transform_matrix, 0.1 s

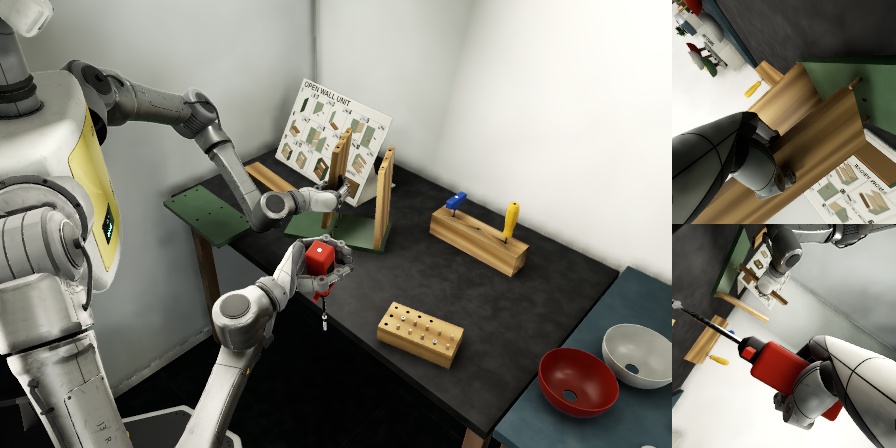R 528 -101 1077, 100 -9 -4, 9 98 18, 0, tips 17 39 129, 23 56 131, 6 49 130, -11 56 129. L 635 375 932, 54 84 2, -83 52 19, 10, tips 16 -37 134, 25 -63 135, 6 -63 135, -12 -62 131. Base. Camera 313 -802 1736, 21 76 -61, 96 -26 0
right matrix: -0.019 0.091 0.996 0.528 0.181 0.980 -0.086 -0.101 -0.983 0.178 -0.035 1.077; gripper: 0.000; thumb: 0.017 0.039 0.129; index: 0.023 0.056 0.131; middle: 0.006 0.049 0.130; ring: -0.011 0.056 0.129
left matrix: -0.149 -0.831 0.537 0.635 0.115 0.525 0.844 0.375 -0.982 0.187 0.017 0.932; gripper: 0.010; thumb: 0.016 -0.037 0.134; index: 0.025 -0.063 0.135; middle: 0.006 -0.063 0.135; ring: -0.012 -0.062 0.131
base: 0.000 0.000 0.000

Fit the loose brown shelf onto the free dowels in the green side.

right matrix: -0.024 0.091 0.996 0.528 0.183 0.979 -0.086 -0.101 -0.983 0.180 -0.040 1.077; thumb: 0.008 0.060 0.122; index: 0.022 0.045 0.127; ring: -0.011 0.054 0.128
left matrix: -0.147 -0.831 0.537 0.635 0.117 0.524 0.844 0.375 -0.982 0.187 0.020 0.933; gripper: 0.000; thumb: 0.012 -0.071 0.118; index: 0.022 -0.045 0.128; middle: 0.005 -0.050 0.129; ring: -0.012 -0.057 0.129
